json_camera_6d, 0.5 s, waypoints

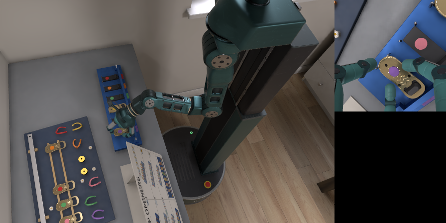R -221 87 1179, -38 54 75, 82 -17 55, 45, tips 0 -33 152, 26 15 151, -26 15 151. Base. Camera 1135, 9 -49 -87
{"arm": {"position": [-0.221, 0.087, 1.179], "rotation": [-0.423, -0.822, 0.383, 0.821, -0.168, 0.545], "gripper": 0.045, "thumb": [0.000, -0.033, 0.152], "index": [0.026, 0.015, 0.151], "middle": [-0.026, 0.015, 0.151]}, "base": [0.000, 0.000, 0.000]}

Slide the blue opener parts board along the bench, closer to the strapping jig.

{"arm": {"position": [-0.234, 0.075, 1.134], "rotation": [-0.427, -0.819, 0.383, 0.824, -0.179, 0.537], "gripper": 0.033, "thumb": [0.000, -0.024, 0.151], "index": [0.019, 0.012, 0.151], "middle": [-0.020, 0.012, 0.151]}, "base": [0.000, 0.000, 0.000]}
